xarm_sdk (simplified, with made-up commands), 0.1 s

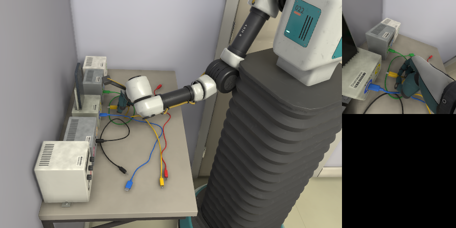R 474 -341 33, 30 -16 -94, -50 -86 -1, 0, tips 17 38 106, 19 55 108, 6 44 65, -10 42 58, -21 41 52. Base. Camera 797 494 786, -42 -63 -65, -87 49 9
arm.set_servo_cartesian([474.3, -340.6, 33.2, -179.2, -20.1, -30.5])
arm.set_gripper_position(0)
arm.move_thumb(17.2, 38.3, 106.0)
arm.move_index(19.1, 54.5, 107.7)
arm.move_middle(6.4, 44.2, 65.1)
arm.move_ring(-9.8, 42.3, 57.6)
arm.move_little(-21.4, 41.4, 52.3)
base.move(0.0, 0.0, 0.0)

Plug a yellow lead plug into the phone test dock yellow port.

arm.set_servo_cartesian([476.8, -342.0, 33.7, -179.4, -19.3, -30.7])
arm.move_thumb(17.7, 41.5, 104.6)
arm.move_index(19.0, 51.5, 105.7)
arm.move_middle(6.4, 44.2, 64.4)
arm.move_ring(-10.0, 42.7, 57.3)
arm.move_little(-21.0, 41.4, 52.4)
base.move(-0.2, 0.0, 0.0)
